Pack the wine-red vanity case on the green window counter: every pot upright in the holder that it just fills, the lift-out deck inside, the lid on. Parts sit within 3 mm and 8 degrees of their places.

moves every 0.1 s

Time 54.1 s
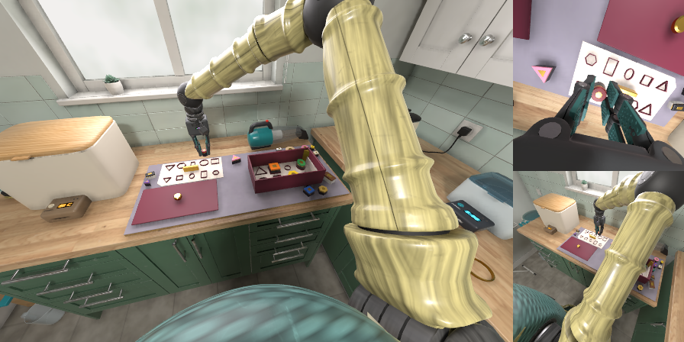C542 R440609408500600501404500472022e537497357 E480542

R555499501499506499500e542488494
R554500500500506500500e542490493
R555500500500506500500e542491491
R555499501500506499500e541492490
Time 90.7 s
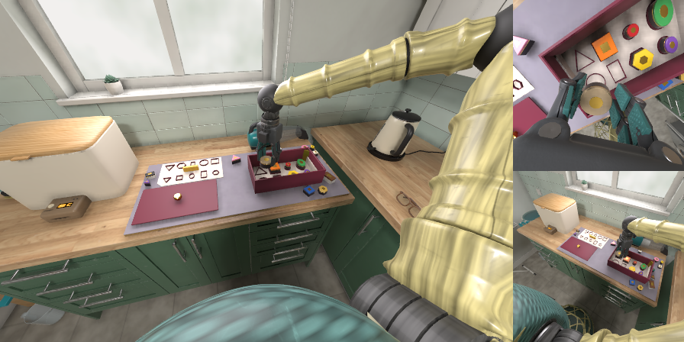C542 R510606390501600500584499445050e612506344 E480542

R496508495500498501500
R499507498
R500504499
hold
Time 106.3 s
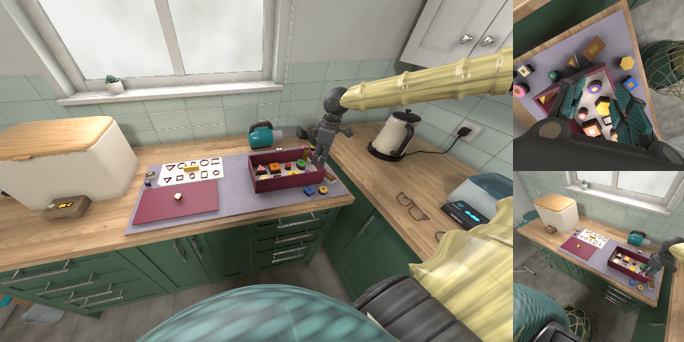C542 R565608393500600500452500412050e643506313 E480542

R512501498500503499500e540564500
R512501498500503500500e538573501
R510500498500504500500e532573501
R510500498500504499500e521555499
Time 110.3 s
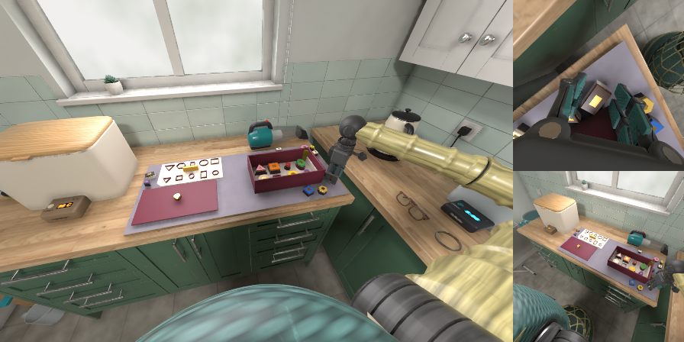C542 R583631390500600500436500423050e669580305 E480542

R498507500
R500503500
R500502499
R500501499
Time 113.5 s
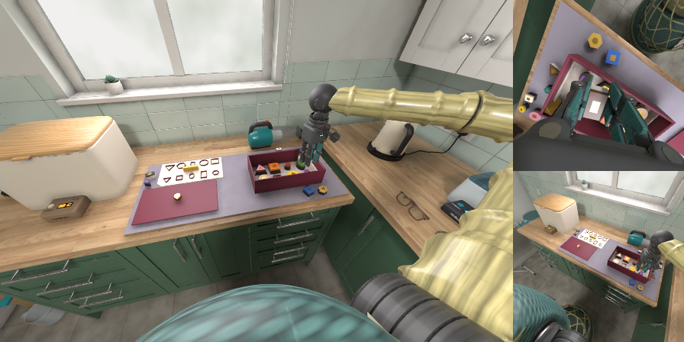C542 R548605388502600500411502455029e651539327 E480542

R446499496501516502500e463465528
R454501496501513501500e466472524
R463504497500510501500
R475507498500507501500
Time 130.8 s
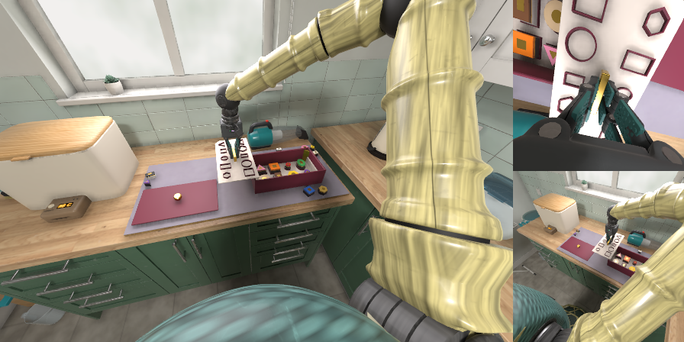C542 R475609403500600500402500481012e567493353 E480542

R519499499500518500500
R520499499499519500500
R520499498499518500500e509492491
R520498498500518499500e509492490
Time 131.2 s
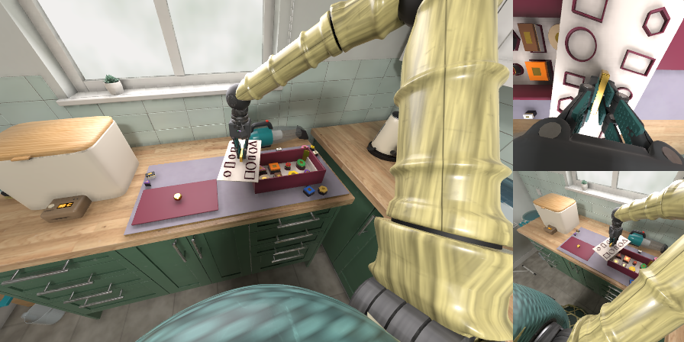C542 R483609403500600500400500509012e571489349 E480542

R520499498500518499500
R520499498500518500500
R520498499500518500500
R521499498500518499500
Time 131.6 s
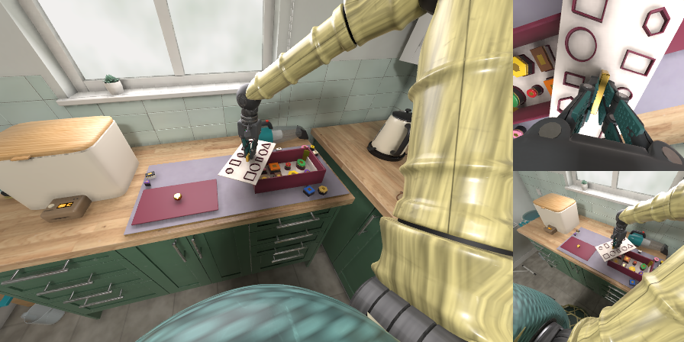C542 R493609402500600500407500536012e574485344 E480542

R521499498500518499500e506491490
R520499499500518500500e508492490
R521499499500518500500e506492489
R522500498500518499500e505492488
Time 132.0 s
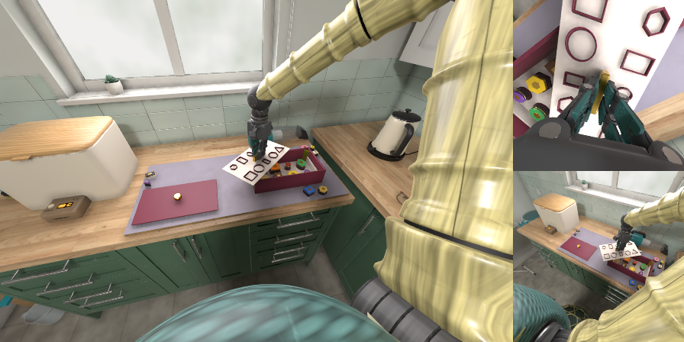C542 R501609402500600500418500557012e577481340 E480542

R522498498500518499500
R522498498500518500500
R522499498500518500500
R523500497500518499500
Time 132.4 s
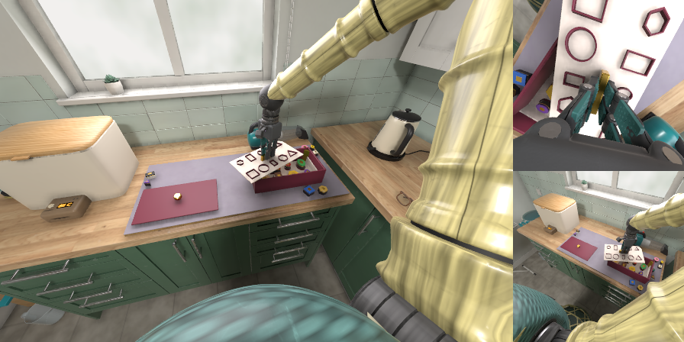C542 R512609401500600500440500580012e579477334 E480542

R523498498500518499500e505492489
R522498498500517500500
R515499499500510500500
hold
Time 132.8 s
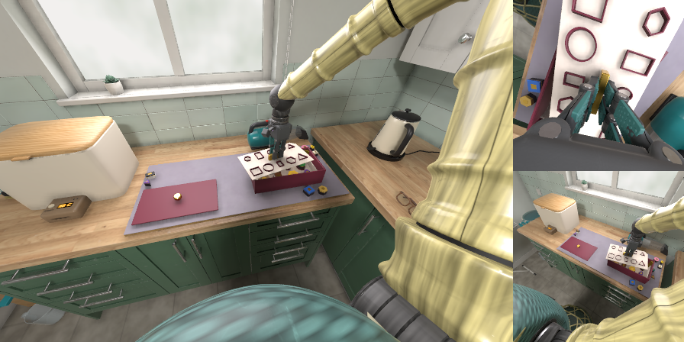C542 R520609401500600500457500590012e581475330 E480542

hold
R499499500
R502499499500502500500
R512499498500508500500
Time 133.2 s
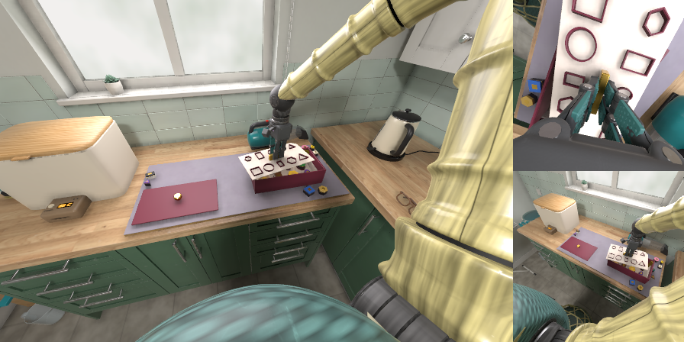C542 R521609401500600500459500591012e580475330 E480542

R520500498500514500500
R520500498500514500500
R516500499500510500500e504497494
R510501499500506500500e504499497
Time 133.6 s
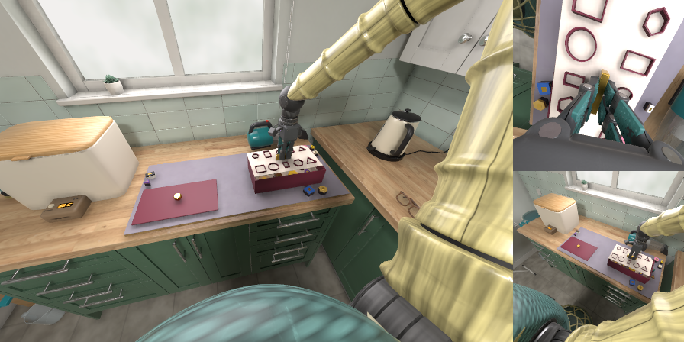C542 R529609400500600500476500597012e582473327 E480542

R506502499e502500499
R502501499500501499500
R501500499
hold
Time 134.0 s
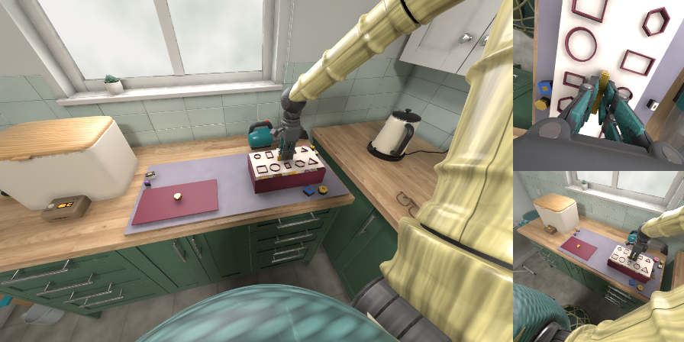C542 R530610400501600500478500598012e582472327 E480542

hold
hold
R499499500
hold
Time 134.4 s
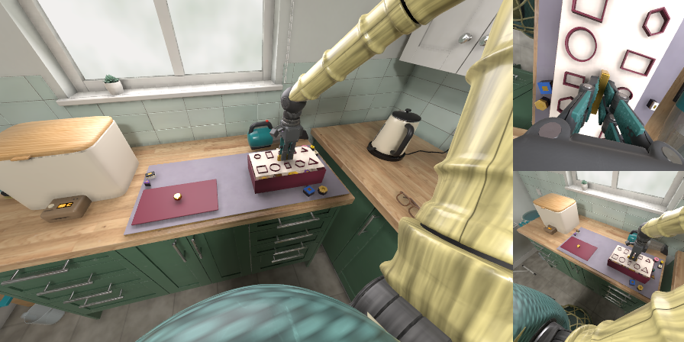C542 R530610400501600500478500598012e582473327 E480542

hold
hold
R500501500
R500503500
R500504500
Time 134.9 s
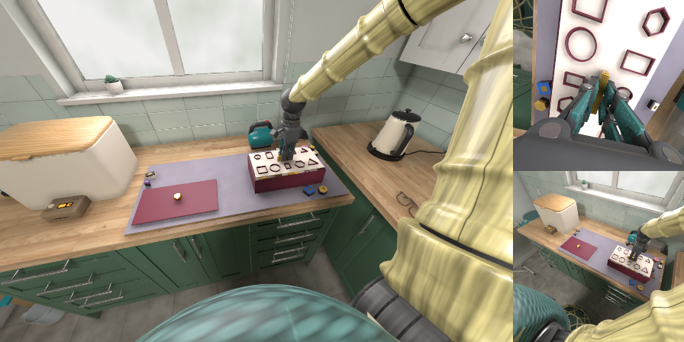C542 R530611400501600500478500598012e582473327 E480542

R500504500
R500505499
R500505499e503503504
Re504503503
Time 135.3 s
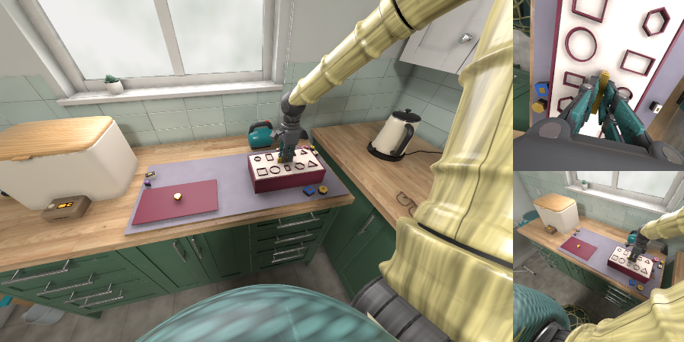C542 R530614400501600500478500598012e582474329 E480542

hold
R499499500
hold
hold
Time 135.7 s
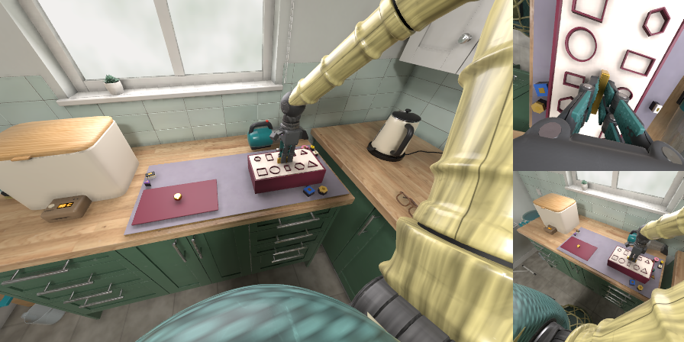C542 R530614400501600500478500598012e582474329 E480542

hold
R500504500
R500509499
R499514499
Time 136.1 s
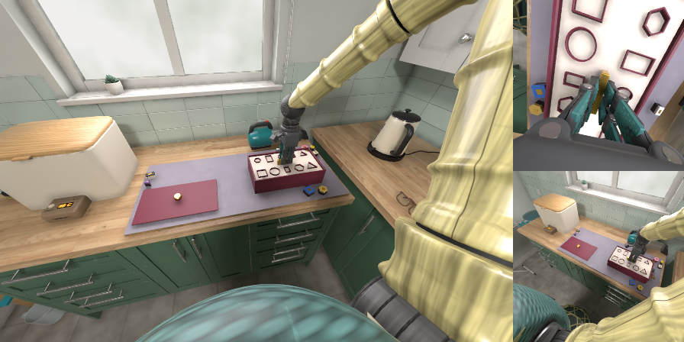C542 R530617400501600500478500598012e581475330 E480542

R500516500
R500515500
R500511500
R500507499
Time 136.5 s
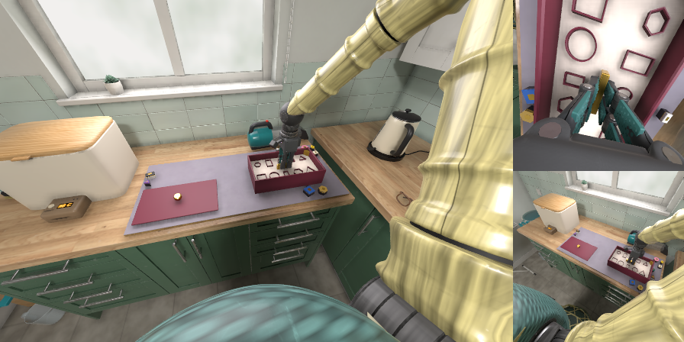C542 R530623400501600500478500598012e578477334 E480542

R499504499
hold
hold
R500499500
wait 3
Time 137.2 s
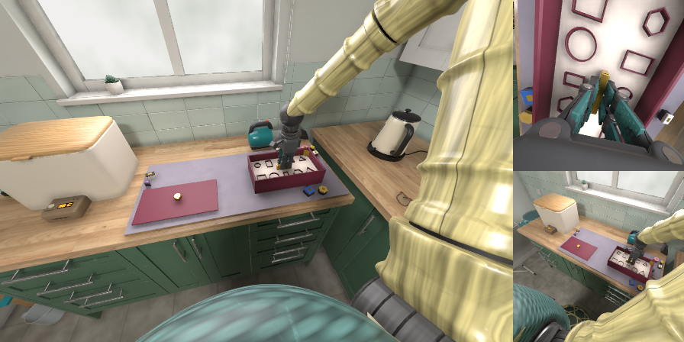C542 R530623400501600500478500598012e578477334 E480542

R499500500500500500512
hold
hold
hold
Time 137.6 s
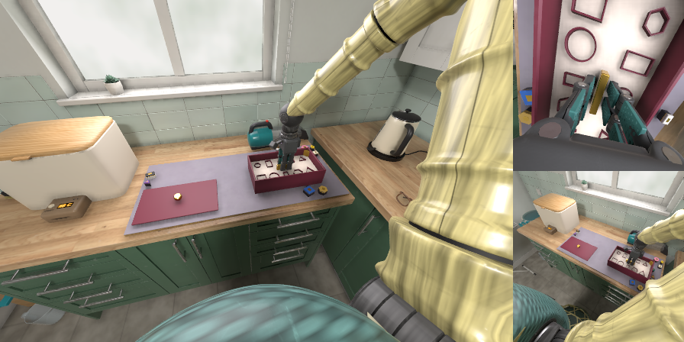C542 R530623400501600500478500598024e578477335 E480542

hold
hold
R500493499
R501486499
R500478500
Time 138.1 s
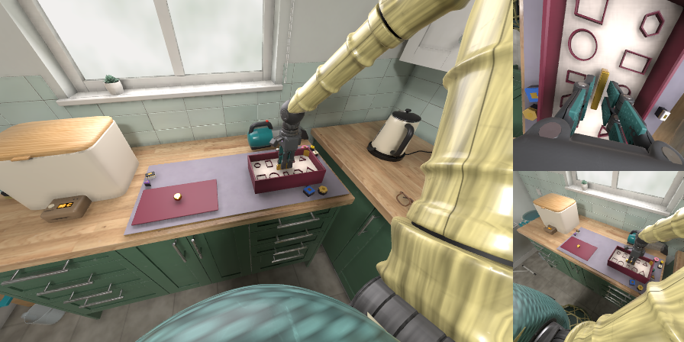C542 R530619400501600500478500598024e579476333 E480542

R500473502e510493486
R499474510e510497492
R499481519
R499489533
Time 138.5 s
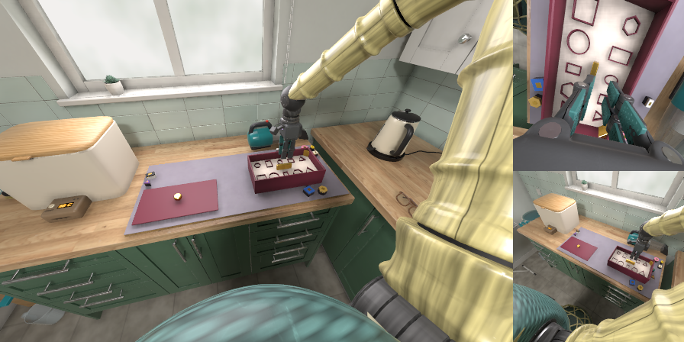C542 R530610406500600500478500597024e582474330 E480542

R498494543e497516521
R498498549e496520526
R499500551e493522528
R499501550e491522528
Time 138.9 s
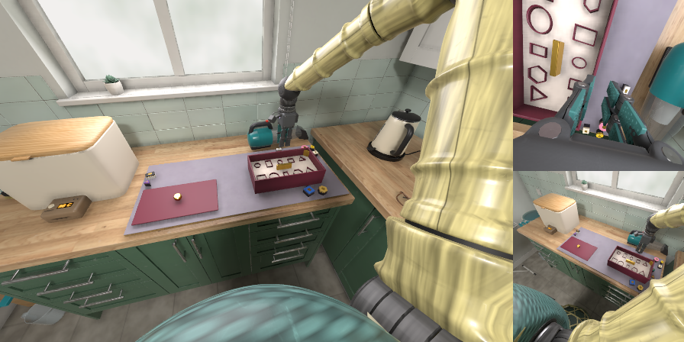C542 R529609428501600499478501598024e579483340 E480542

R498503547e490523526
R498509540e490522524
R499516531
R499523521
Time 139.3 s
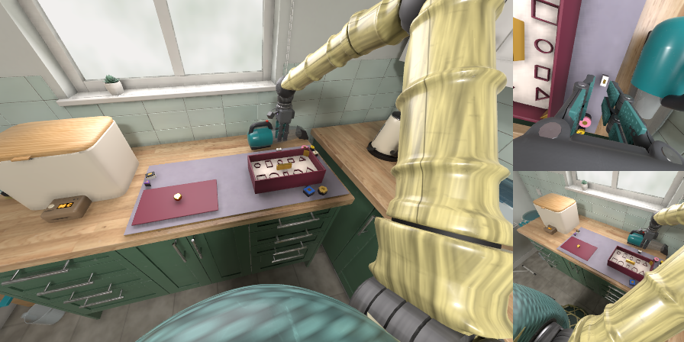C542 R529614444500600499478501598024e575493351 E480542

R499526513
R499522505
R500515501
R500510499
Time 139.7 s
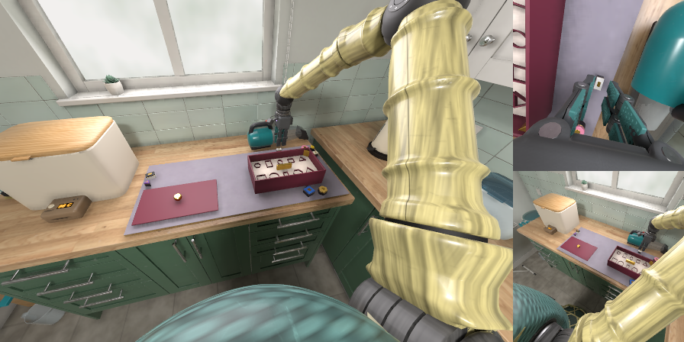C542 R529622446500600500478501597024e573498356 E480542

R499506500e503504502
R499503500e503503501
hold
hold
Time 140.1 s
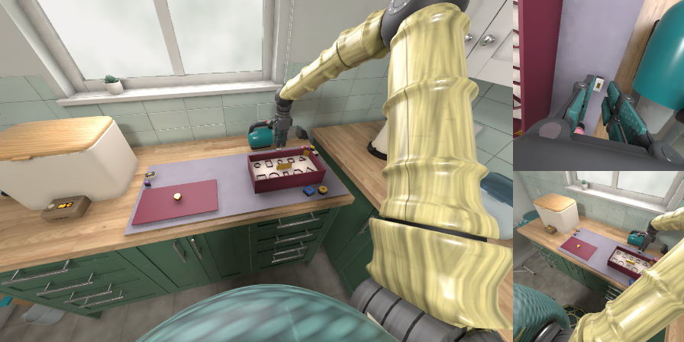C542 R529624446500600500478500598024e573499357 E480542

hold
hold
hold
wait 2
R500506499
